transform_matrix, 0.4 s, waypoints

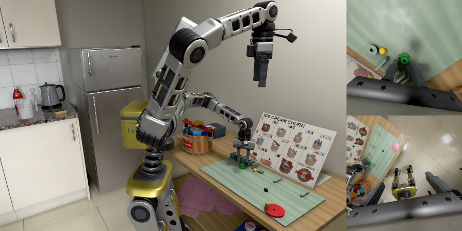R 392 -101 575, 0 0 -100, 0 -100 0, 110. L 408 321 64, 0 0 -100, -97 26 0, 36. Base. Camera 256 -942 712, -18 94 -30, 98 18 -2
right matrix: 1.000 -0.001 0.001 0.392 -0.001 -1.000 0.000 -0.101 0.001 0.000 -1.000 0.575; gripper: 0.110
left matrix: -0.261 -0.965 0.002 0.408 -0.965 0.261 -0.002 0.321 0.001 -0.002 -1.000 0.064; gripper: 0.036
base: 0.000 0.000 0.000

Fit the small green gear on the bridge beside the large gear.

right matrix: 1.000 -0.001 0.001 0.392 -0.001 -1.000 0.000 -0.100 0.001 0.000 -1.000 0.575
left matrix: -0.260 -0.965 0.002 0.408 -0.965 0.260 -0.002 0.322 0.001 -0.002 -1.000 0.030
